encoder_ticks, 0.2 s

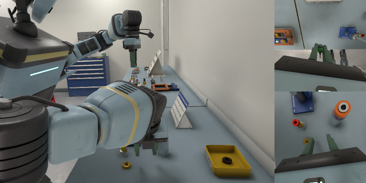R joints 111 36 -92 99 -80 64 -41, 499 -71 51, -8 44 -89, 98 17 -1, 42. L joints 145 64 -91 113 111 -106 42, 426 325 275, -1 0 -100, -18 -98 0, 16. Torso joints 380. Base. Camera 543 -631 386, -11 96 -25, 99 10 -4
3311,2457,1004,3174,1139,2774,1578,42,3703,2775,1015,3333,3306,838,2521,16,380,0,0,2048

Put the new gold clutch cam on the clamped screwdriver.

3311,2457,1003,3174,1139,2774,1578,42,3703,2775,1015,3333,3306,838,2521,0,380,0,0,2048
